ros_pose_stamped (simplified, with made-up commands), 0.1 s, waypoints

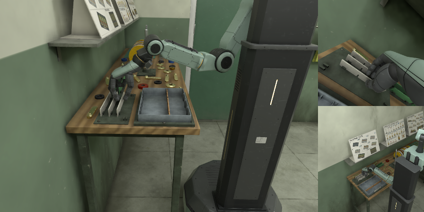R -126 631 40, -1 7 -100, -2 100 7, 14, tips 19 40 149, 31 72 150, 9 73 150, -13 49 79. Base. Camera -996 458 407, 90 1 -43, 2 -100 2
pose: {position: {x: -0.1262, y: 0.6306, z: 0.0397}, orientation: {x: 0.011, y: -0.999, z: -0.034, w: 0.003}}
gripper: {position: 0.0136}
thumb: {thumb_x: 0.0191, thumb_y: 0.0400, thumb_z: 0.1488}
index: {index_x: 0.0311, index_y: 0.0722, index_z: 0.1502}
middle: {middle_x: 0.0086, middle_y: 0.0731, middle_z: 0.1500}
ring: {ring_x: -0.0134, ring_y: 0.0486, ring_z: 0.0793}
base: {forward: 0.0000, left: 0.0000, turn_left: 0.000}

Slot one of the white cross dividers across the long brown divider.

pose: {position: {x: -0.1262, y: 0.6307, z: 0.0340}, orientation: {x: 0.011, y: -0.999, z: -0.037, w: 0.004}}
gripper: {position: 0.0129}
thumb: {thumb_x: 0.0193, thumb_y: 0.0404, thumb_z: 0.1483}
index: {index_x: 0.0311, index_y: 0.0717, index_z: 0.1492}
ring: {ring_x: -0.0135, ring_y: 0.0485, ring_z: 0.0789}
base: {forward: 0.0002, left: 0.0000, turn_left: -0.001}
